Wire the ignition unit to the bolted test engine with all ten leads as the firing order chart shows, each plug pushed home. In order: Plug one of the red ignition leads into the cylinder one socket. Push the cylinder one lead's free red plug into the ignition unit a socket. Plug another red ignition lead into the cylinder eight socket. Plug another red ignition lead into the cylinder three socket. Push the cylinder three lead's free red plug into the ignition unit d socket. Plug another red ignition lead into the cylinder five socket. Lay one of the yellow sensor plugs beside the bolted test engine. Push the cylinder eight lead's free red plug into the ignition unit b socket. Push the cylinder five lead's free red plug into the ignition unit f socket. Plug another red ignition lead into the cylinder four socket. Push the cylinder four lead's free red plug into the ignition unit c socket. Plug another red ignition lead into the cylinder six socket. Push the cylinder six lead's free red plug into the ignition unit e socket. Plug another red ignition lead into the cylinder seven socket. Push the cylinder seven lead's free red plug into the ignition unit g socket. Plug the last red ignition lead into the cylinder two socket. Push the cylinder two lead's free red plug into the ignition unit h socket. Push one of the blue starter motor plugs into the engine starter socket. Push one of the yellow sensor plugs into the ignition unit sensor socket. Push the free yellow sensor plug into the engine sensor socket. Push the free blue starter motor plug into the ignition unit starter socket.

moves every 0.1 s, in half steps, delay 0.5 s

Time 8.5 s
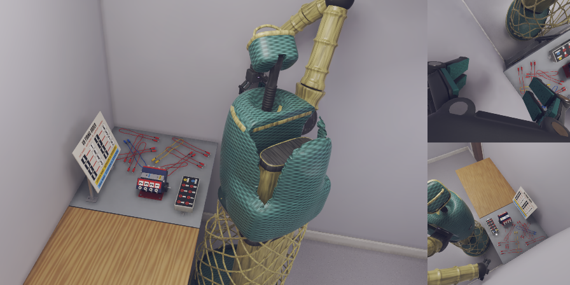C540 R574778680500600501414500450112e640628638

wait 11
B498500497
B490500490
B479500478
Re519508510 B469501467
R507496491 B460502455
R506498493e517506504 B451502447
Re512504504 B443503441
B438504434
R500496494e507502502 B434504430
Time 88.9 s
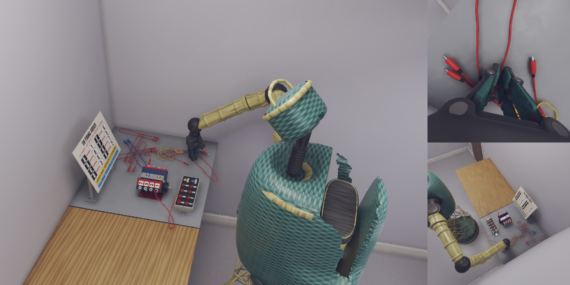C540 R500881662500600500411500454009e601757650

R520388458499502498500
R514384475500506500500
R506382493498512501500
R496382517498516501500
R488382535499516503500
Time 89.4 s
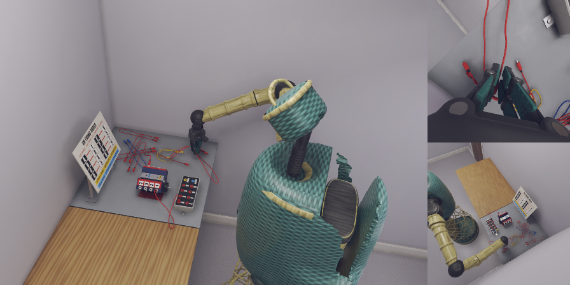C540 R504859654499600501411499454009e615751649

R485382543500516504500
R483378543500516504500
R484376545500516504500
R483378543500514506500
R482378542499512509500
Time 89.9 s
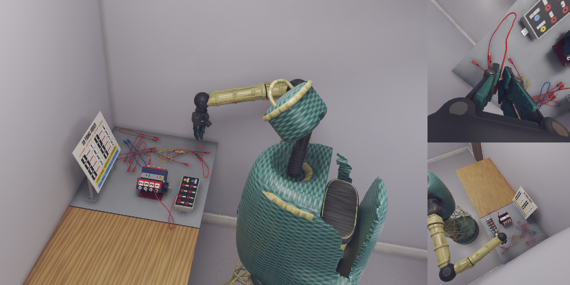C540 R505827655497600501407497464009e625747647

R484378541500510511500
R484380536503506512500e491490504
R486384529502504510500e489492504
R490390519501502508500
R494396511
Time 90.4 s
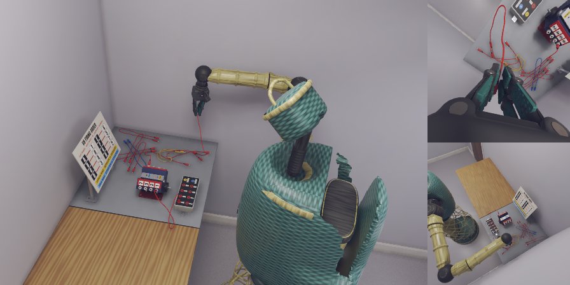C540 R501795667491600500403491476009e626744647

R496406501
R498420494
R498444494
R498464494
R498482494
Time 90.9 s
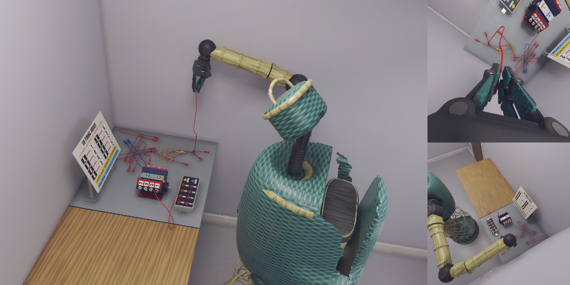C540 R498765675482598501404483480009e622740648

hold
hold
hold
hold
hold
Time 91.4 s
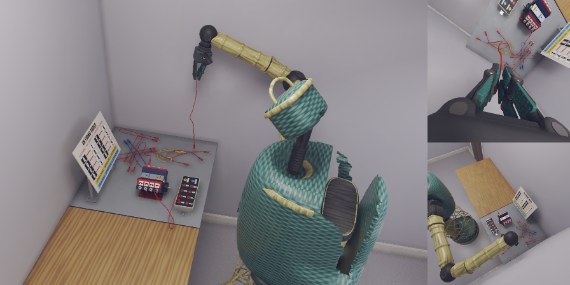C540 R498751675482598502404483479009e618737648

hold
R499502496
hold
hold
hold
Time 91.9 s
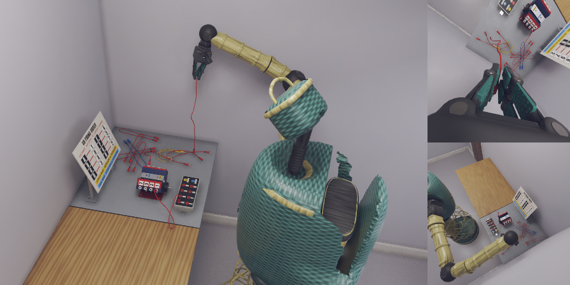C540 R498751675482598502404483479009e618737648

hold
hold
hold
hold
R501500497
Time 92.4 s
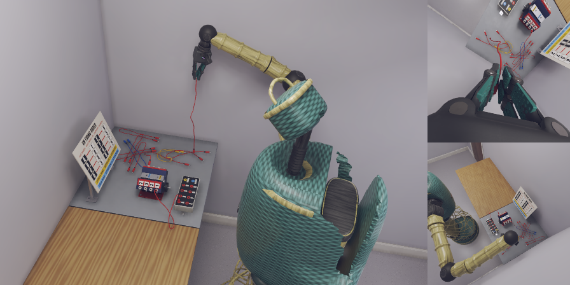C540 R498752674482598502404483479009e618737648

hold
hold
hold
hold
hold
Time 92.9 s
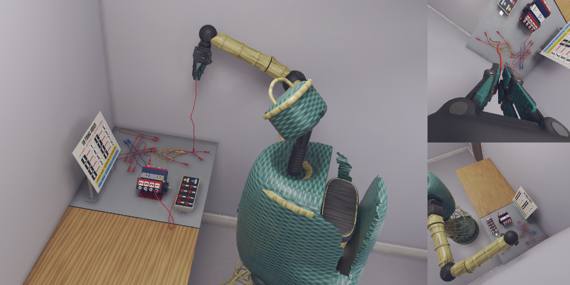C540 R498752674482598502404483479009e618737648

hold
hold
hold
hold
hold
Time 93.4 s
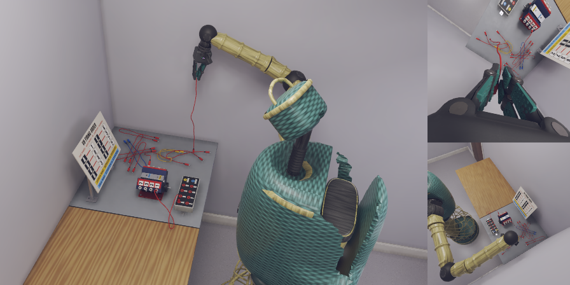C540 R498752675482598502404483479009e618737648

hold
R498496494
R497494488
R496490484498502501500
R494484479
R493480471496500500500
R490474463496502500500
R487470458496502500500
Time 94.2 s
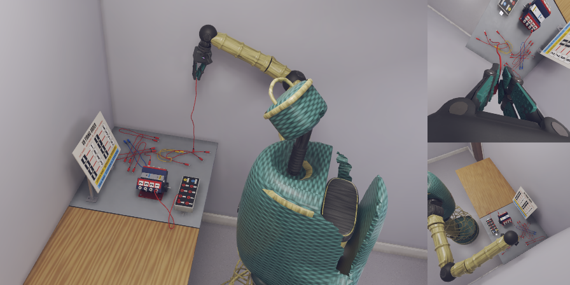C540 R498751674482598502404483479009e618737648

R486464448493502498500
R485460439491502499500
R482456432491502499500
R479454425490504497500e475490501
R475452415488504498500e468490502
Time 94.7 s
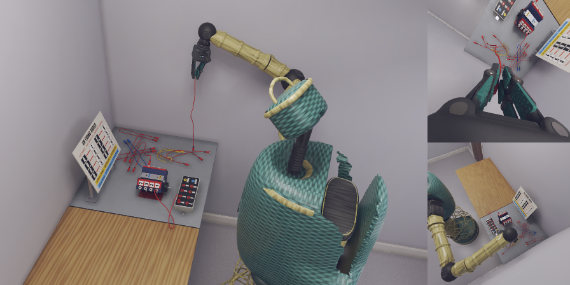C540 R496746667482598499403482482009e615735649

R472456408487504499500
R472456402486504497500
R474458396486504497500
R471464393486504497500
R471468393484504498500
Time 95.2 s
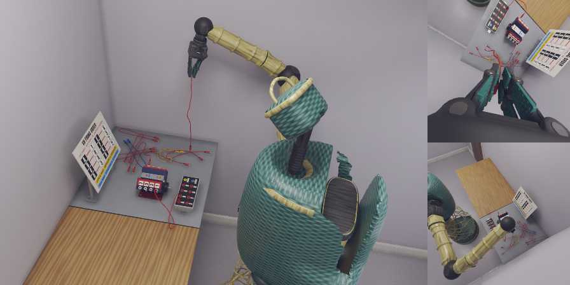C540 R491734649483598491403482486009e607730649

R471474393484504498500
R471482395484504498500e458488497
R471492393484504498500
R466498387484506498500
R463504379484506498500
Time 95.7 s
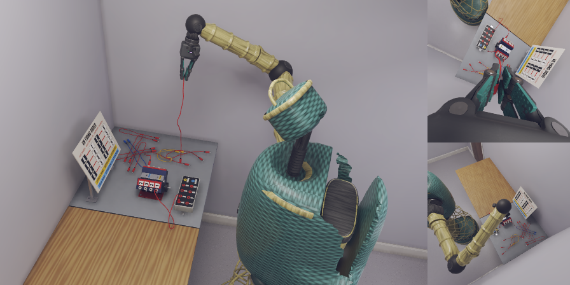C540 R482723620485597481402483492009e597723648

R463514379484504498500
R462524384484504498500
R461532391486504497500e445500492
R461540395484504498500e440504489
R457546397484504498500e442504489
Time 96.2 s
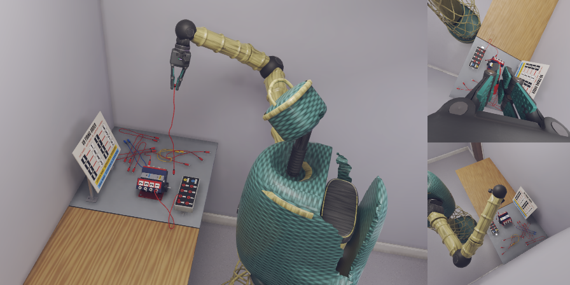C540 R474721591486594469401485499009e584718647

R457554397486504497500e442508489
R458560398486506497500e439516488
R458566405484506498500
R458572411484504498500
R458578422486504497500
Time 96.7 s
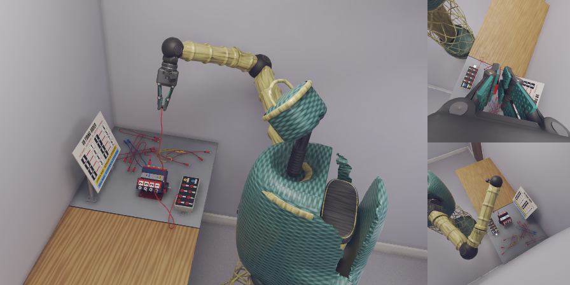C540 R463730562488590458401489505009e568717644

R459582430488504496500
R465580443488504498500
R469580454488504498500
R474578467489504500500
R479576478491504499500
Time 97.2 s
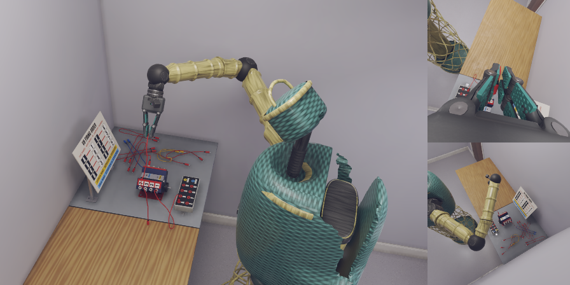C540 R452748537489585448401493510009e552722640

R489574489493502498500
R501576502493502498500
R514582520e526550516
R528588538496502500500
R532594554
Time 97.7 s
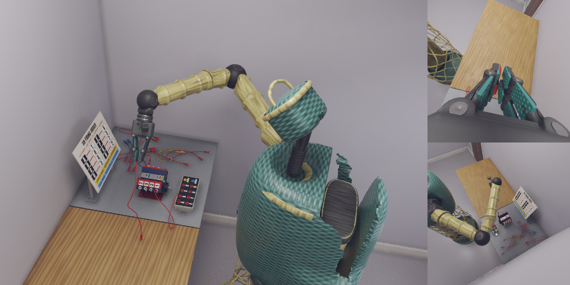C540 R444769526490580440401497513009e542731638

R528598566496500501500
R522602571
R517604575497500499500
R508604574497500499500
R500604571496502500500
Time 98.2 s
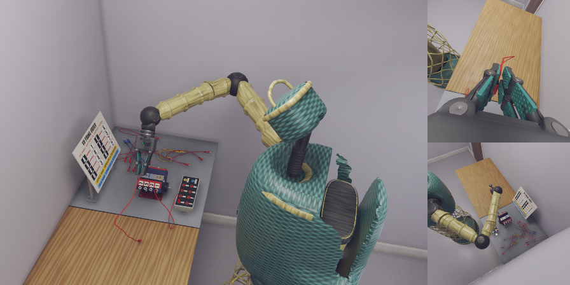C540 R449792532490577437401499515009e550743642

R491606564496502500500
R484606558494500500500e507552497
R480598547e497554493
R482590535496500501500e490544491
R487570522e491530493
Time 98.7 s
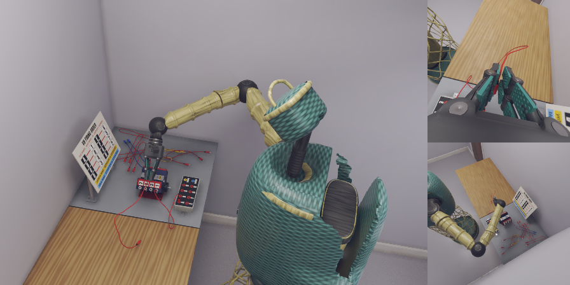C540 R452819552490574433401499514009e563756646

R494550513
R498530507
R501516504
R500506500
hold
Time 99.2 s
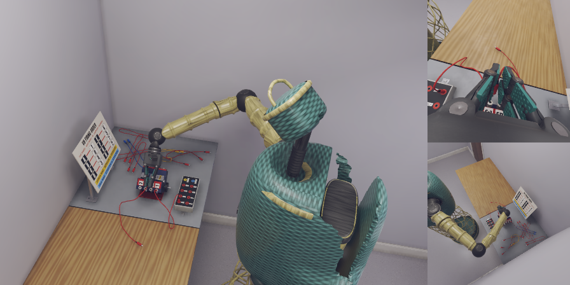C540 R449845564490570430401500514009e562768644

hold
hold
hold
hold
R502498499
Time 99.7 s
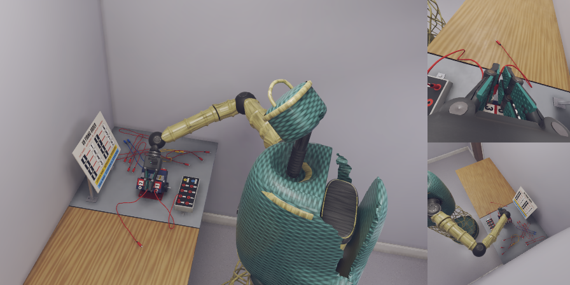C540 R448849565490571430401499514009e562770644

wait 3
R500502500
R500504500
R502506499
R502506499499502498500
R500508500
R501508504500500500500
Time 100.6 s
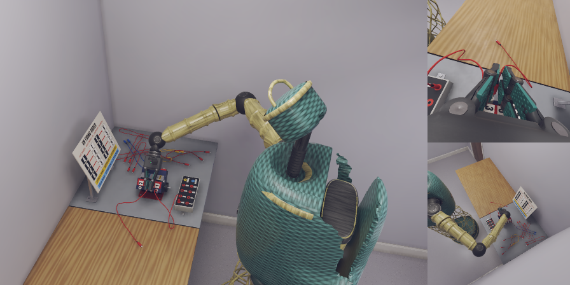C540 R448849565490571430401499514009e562770644

R502506506
R501506508
R501508508
R501508508
R502510510
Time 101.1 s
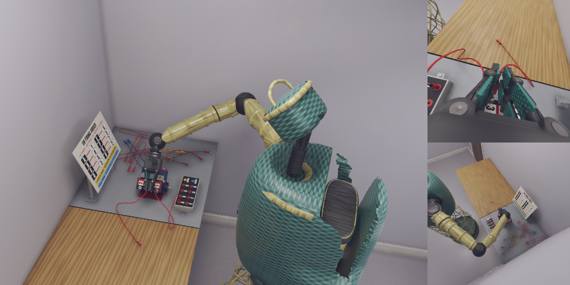C540 R449851566490570430401500515009e562770644

R503512512
R501514514
R501516514
R502512510
hold
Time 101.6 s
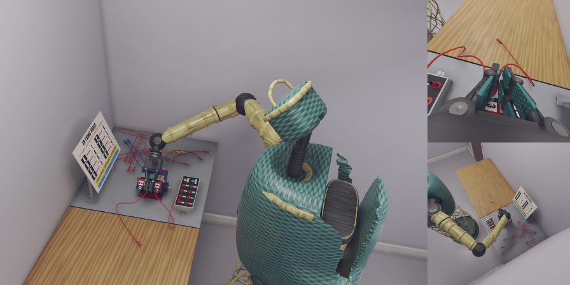C540 R449852567490570429401500515009e563771644

R500500500502500499500
hold
hold
R501500502
hold
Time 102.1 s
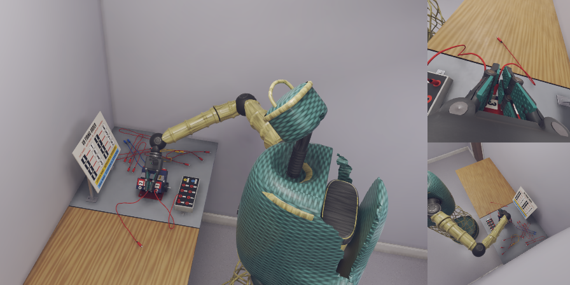C540 R449853568490570429401500514009e563772644

hold
R501500502502500499510
R501500502502500499507
hold
hold
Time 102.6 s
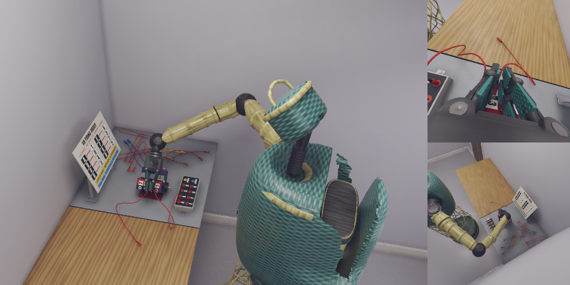C540 R449853567490570429401500514009e563771644

hold
hold
hold
hold
hold
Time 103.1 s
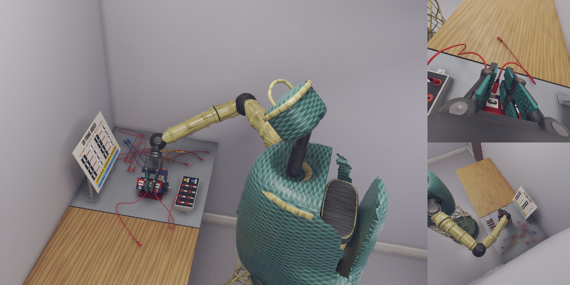C540 R449853568490570430401500515016e563771644

R499500498
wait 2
R501496502
R501488504
R501472504502502499500
R500458500506502500500
R497444482517504495500
R495436461530508488500
R491440439538514483500
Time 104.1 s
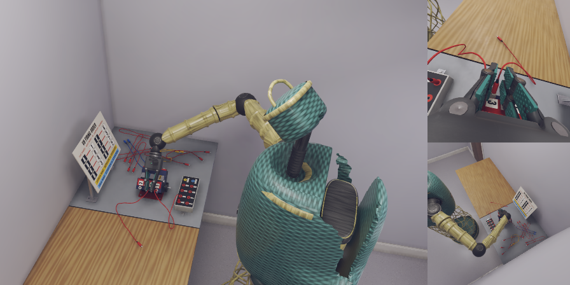C540 R449853568490570430401500514016e563771644

R490452426543522479507
R490466426539536474500e414438472
R490478431533548474511
R492490432525556475500
R491494435518564476500
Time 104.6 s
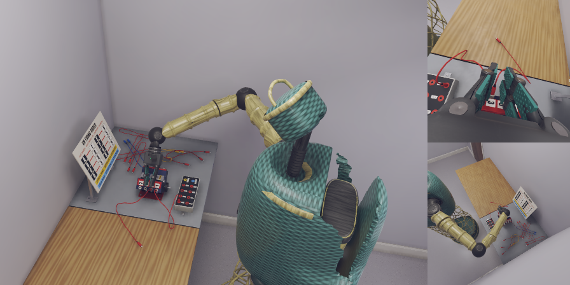C540 R449840564491581442402503520016e557758644

R491498435516570476506
R491500435516570481500e423474453
R491504435515572483507e424482449
R492514436516574485500e425488448
R493530438515576488506
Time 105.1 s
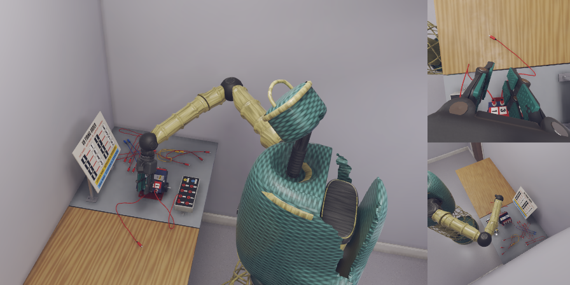C540 R446833545495596472420513559029e535744635

R492554443511578489500
R494576447510578492507
R493592451509578494500e441552448
R494602453506576498504e450564449
R495604459504568499500e457566452
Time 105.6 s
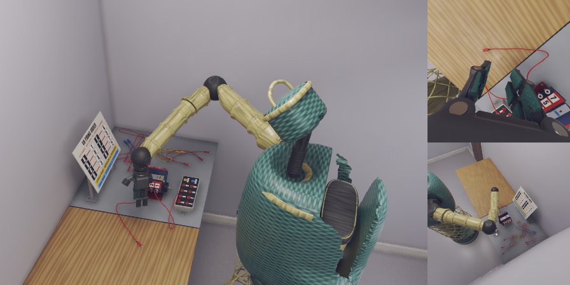C540 R443835528498599489477510597045e515739622

R496594467504554499500e470564462
R498580479504538499500
R500562489503522501500
R499540496
R499520498499502503503
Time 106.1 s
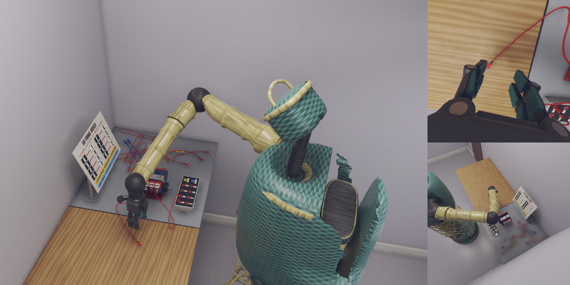C540 R442858515500600498546502589058e500752607

R500508500498500501503
R502502499500500500500
hold
hold
hold
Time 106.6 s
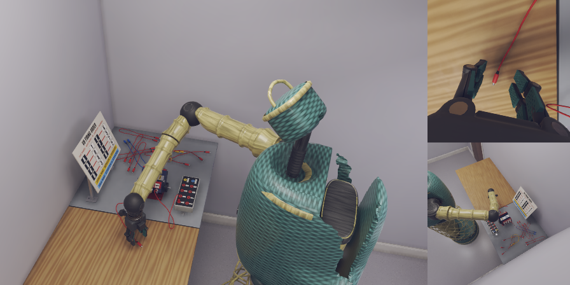C540 R441875511500600501567500575058e496762602

hold
hold
R498504501500502500465
R496510501
R496514501500502500500
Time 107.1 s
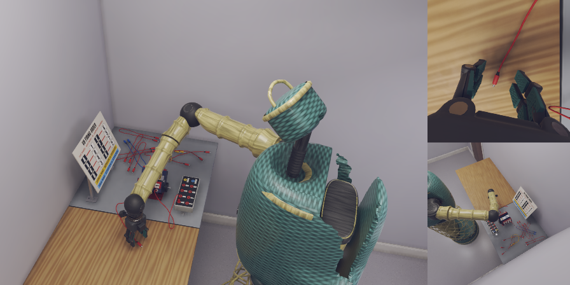C540 R441876511500600500567500574061e496762602

R496514501500502500500
R498516501500502500500
R500518500
R501518497
R501516497
hold
R500504500
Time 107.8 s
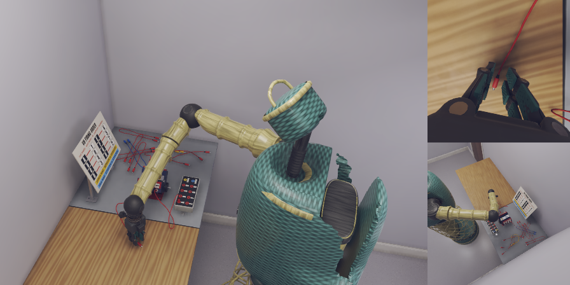C540 R440879511500600500568500573026e496765601

R500504500500500500474
hold
hold
hold
hold
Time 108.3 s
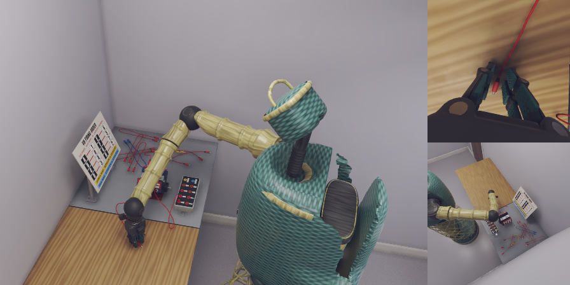C540 R440882511500600500568500573026e496766601

hold
R500494500
R502484499
R506466500499498503500
R516452502497496508500
R538442509495490519500e540468551
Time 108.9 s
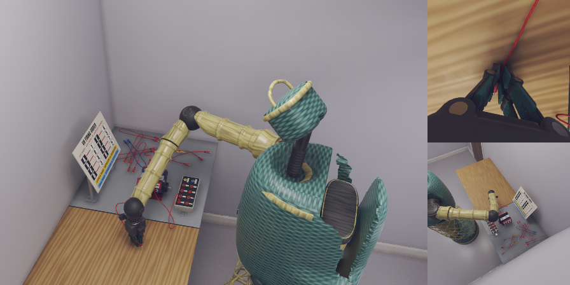C540 R440882511500600500568500573009e496766601

R561438512494482528500e560468571
R583438519495474541500e584476587
R599440523496470549500
R605444531497470553500
R600448540499472552500
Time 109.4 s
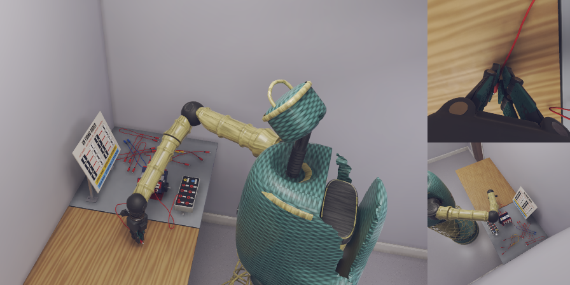C540 R444873512493600498565506575009e500760607

R585458552499476548500e641506584
R574464563502480544500e645500574
R566468575506484543500e643484562
R564472586508486542500e644464553
R562474592508486542500e647452545
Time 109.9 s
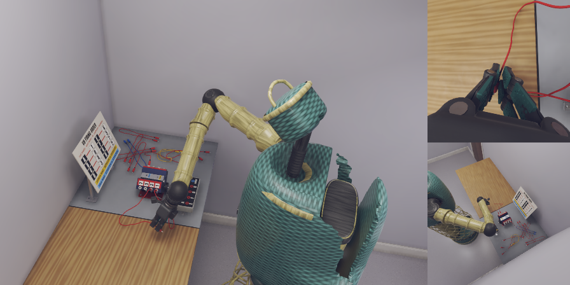C540 R469857519453587489536531588009e529758631

R558476591509488539500e649460533
R553478591511492539500e651474524
R546488594514498540500e650496514
R537500599518502540500e650522503
R525518611523512541500e616534499
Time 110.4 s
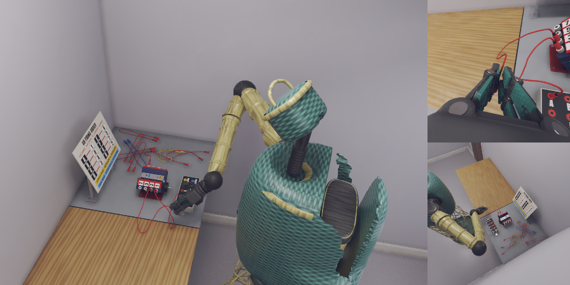C540 R487848540425563483508535593009e567751647

R514532621524520540500e556536495
R503542621526524539500e495534498
R495550618526526537500
R486550600521524532500
R482550578517520528500
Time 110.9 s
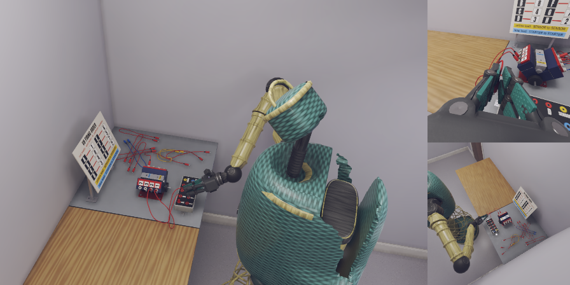C540 R498845565407535489496521598009e605752650

R479548549511514517500
R476542527506508509500
R483530511
R491518504
R496510501
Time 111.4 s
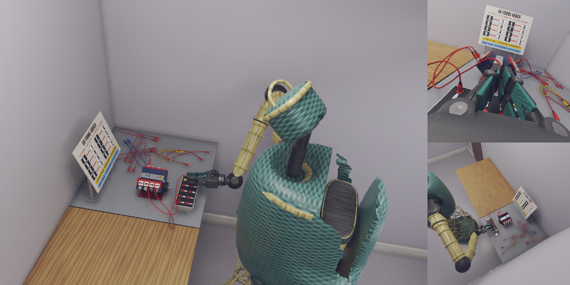C540 R497857593401504511511503599009e596761650

hold
hold
hold
hold
R498500501502500499500
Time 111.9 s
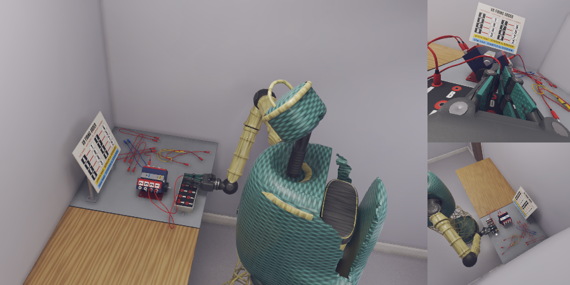C540 R494864596401500515515501599009e586766649

R496504501504500500500
R496506500
R497508499
R500510500
R502510499
R500512500
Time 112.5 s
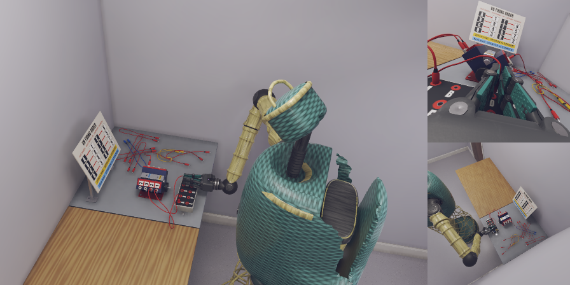C540 R493865596401500514514500599009e585767649

R500516500
R500516500
R500518500
R498516501
R500500500499500498500
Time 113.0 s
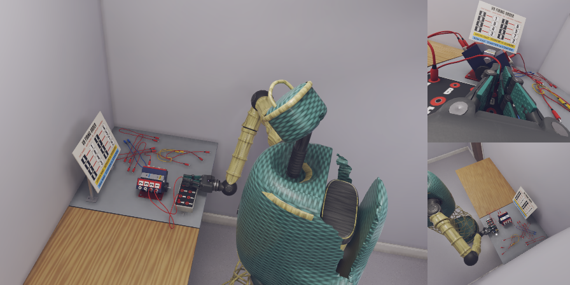C540 R493866596401499515515499599009e583768648

R498500501
hold
hold
hold
hold
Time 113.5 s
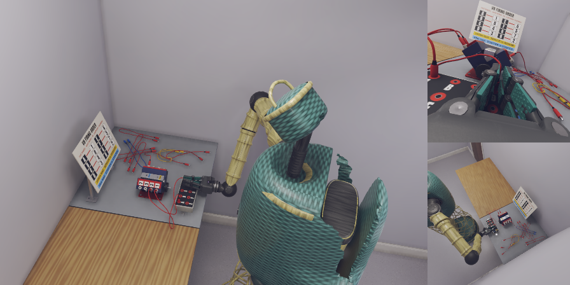C540 R493868596401498515515499599009e582769648

R499500498499500498510
R497500499501500497507
hold
R499500498
hold
hold
